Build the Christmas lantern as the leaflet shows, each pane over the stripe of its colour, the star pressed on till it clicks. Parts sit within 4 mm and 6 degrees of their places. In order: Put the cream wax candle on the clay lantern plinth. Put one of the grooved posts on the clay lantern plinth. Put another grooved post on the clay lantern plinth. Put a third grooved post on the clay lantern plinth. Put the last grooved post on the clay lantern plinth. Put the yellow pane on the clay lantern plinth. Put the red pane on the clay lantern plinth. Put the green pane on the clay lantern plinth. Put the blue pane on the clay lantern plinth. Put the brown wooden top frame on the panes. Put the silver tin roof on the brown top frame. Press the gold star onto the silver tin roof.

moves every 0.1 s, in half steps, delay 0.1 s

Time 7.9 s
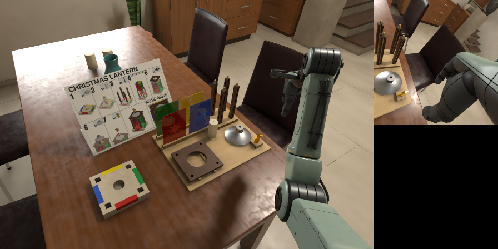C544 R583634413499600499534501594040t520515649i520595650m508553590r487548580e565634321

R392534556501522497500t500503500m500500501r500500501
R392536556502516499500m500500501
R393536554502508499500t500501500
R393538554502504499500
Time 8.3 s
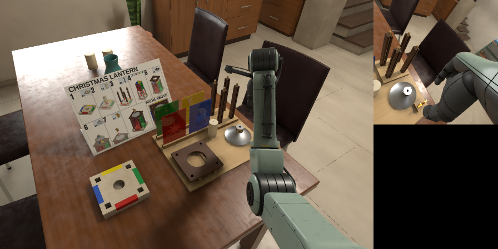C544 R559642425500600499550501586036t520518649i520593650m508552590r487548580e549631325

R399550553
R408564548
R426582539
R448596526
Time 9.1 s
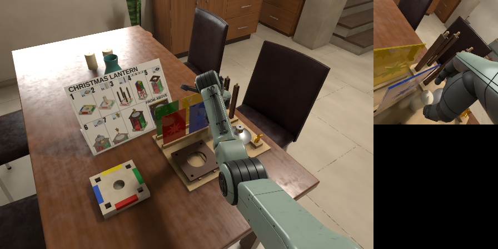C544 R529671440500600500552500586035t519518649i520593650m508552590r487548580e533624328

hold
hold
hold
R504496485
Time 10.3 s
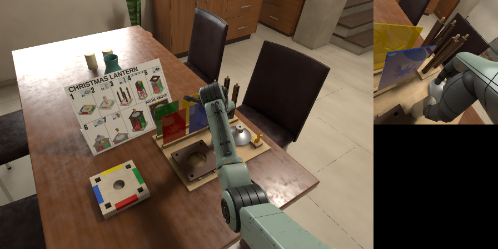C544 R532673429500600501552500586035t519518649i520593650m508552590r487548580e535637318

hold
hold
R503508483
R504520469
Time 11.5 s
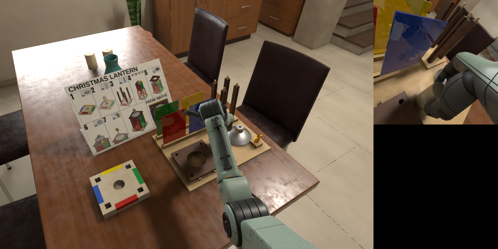C544 R532685424500600500552500586026t520525649i520587650m508552590r487548580e536643313

Rt500504500i500498500
Rt500504500i499500500
R500498500t500504499i500494499r500500499
R500490500t501511497i502486497m500500497r500500497e501490502
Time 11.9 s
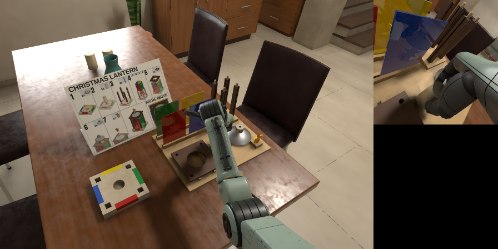C544 R532685424500600500552500586021t520528649i520585650m508552590r487548580e536643313

R500476500t501517496i503480495m500500496r500500496e501476502
R500460500t501518496i503481495m500500496r500500496e501462502
R500448500t501519496i503481495m500500496r500500496e501456502
R500448500m500500496r500500497e501456502
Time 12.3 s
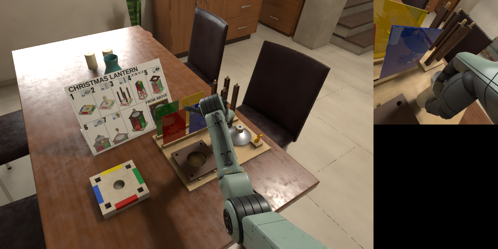C544 R532679424500600500552500586019t520529649i520582650m508552585r487548575e536639313

R500454500m500500496r500500497e501458502
R500458500m500500496r500501497e500460500
R500458500e500460500
R500460500m500500497r500501497e500460500
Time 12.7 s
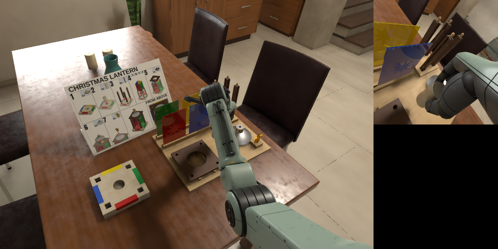C544 R532669424500600500552500586019t520529649i520582650m508552580r487549571e536629313

R500466500e502460499
R500480500m500501498r500501498e501468497
hold
Rm500501498r499502499
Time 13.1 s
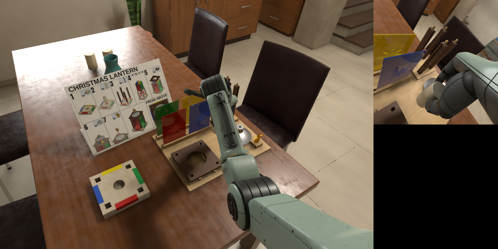C544 R532663424500600500552500586019t520529649i520582650m508553577r487550568e536621313

hold
R500496500
hold
R492498493
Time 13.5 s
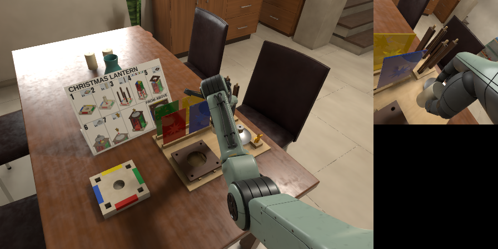C544 R532663424500600500552500586020t520529649i520582650m508554575r486552568e536621313

R472498485
R445496470
R417494454
R396496440
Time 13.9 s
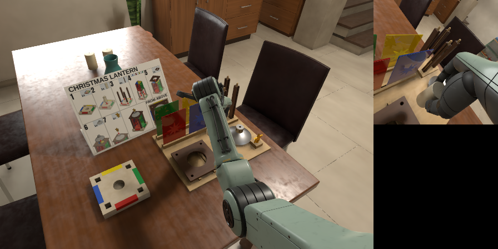C544 R524662419500600500552500586020t520529649i520582650m508554575r486552568e533623310

R387496436498500501500
R385496435
R386496436
R386496436
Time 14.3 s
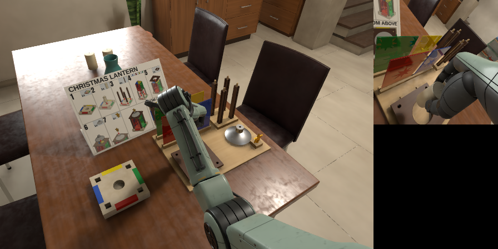C544 R499662405500600501552500586020t520529649i520582650m508554575r486552568e524627302

R385496435
R383496436
R383496436
R386496436
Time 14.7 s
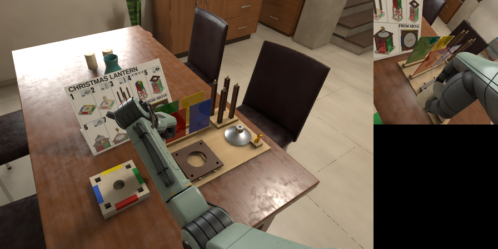C544 R474661391500600500552500586020t520529649i520582650m508554575r486552568e512627296

R385496435
R388504437
R394524441
R413542452499498503500t502519495
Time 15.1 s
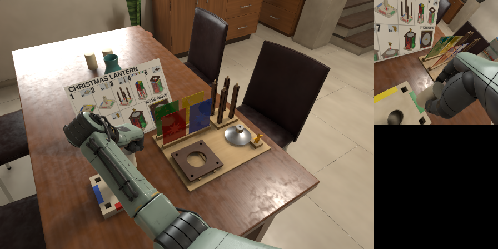C544 R449662376500600500552500585020t520529649i520582650m508554575r486552568e500623291

R449556470
R480556487
R496542497
R500524500
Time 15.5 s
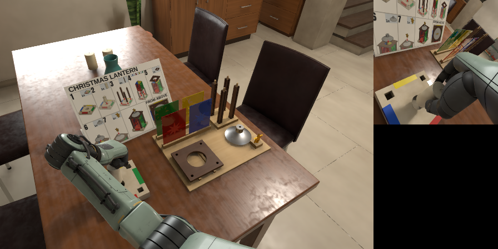C544 R439673371499600500551500586019t520529649i520582650m508554575r486552568e494620288

R500510500
hold
hold
hold
R503500501500500496500
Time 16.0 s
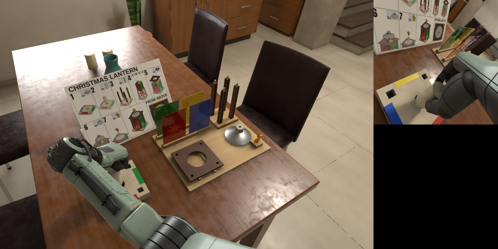C544 R438676371499600500551501586019t520529649i520582650m508554575r486552568e494621288

R504498503502502490500
R501498502503502487500
R499498503503500487500
R501500502
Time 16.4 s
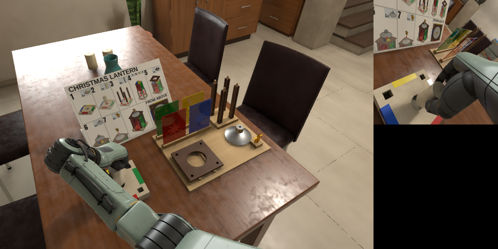C544 R439676371505600501552497585019t520529649i520582650m508554575r486552568e492618288

R500502500
R500502500
hold
hold
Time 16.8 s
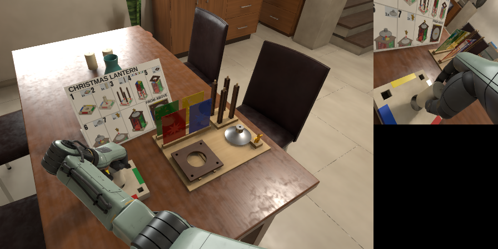C544 R439676371508600502551495586019t520529649i520582650m508554575r486552568e490617289

R500500500497500504500
R500500500497500508500
R500498500496500511500
R502500499497500508500
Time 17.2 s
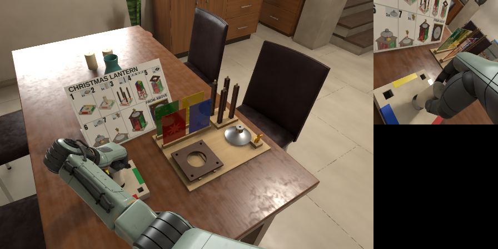C544 R439676371505600500552497586019t520529649i520582650m508554575r486552568e491618289

R502500499498500505500
R500502500
R498506501
R500512500
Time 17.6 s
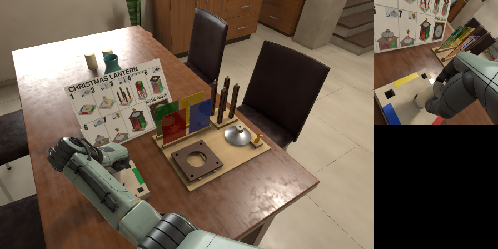C544 R439677371501600499552501586019t520529649i520582650m508554575r486552568e493619289

R500514500
R500516500
R500516500
R500518500
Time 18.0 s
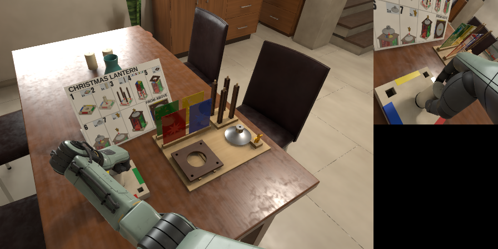C544 R439680371501600499552501586019t520529649i520582650m508554575r486552568e493619289

R500526500
R500528500
R502518499
hold
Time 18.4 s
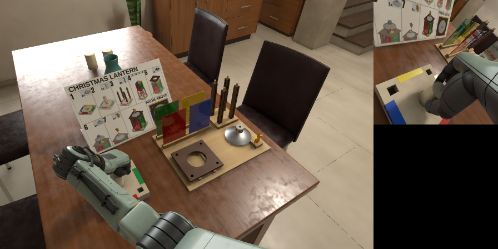C544 R439685371501600499552501586020t520529648i520582650m508554575r486552568e492619289

hold
hold
R502504499t501510498i501491498
R502502499t501500500i500500501
Rt500499500i500501500
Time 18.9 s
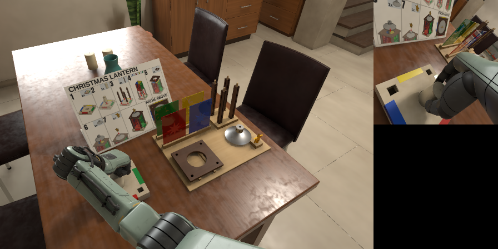C544 R439685371500600499552501586020t520529648i520582650m508554575r486552568e493619289

hold
R500500500t500499500i500500499
R500494500i500501500
R500480500t500496500i500505500m500500501r500500501
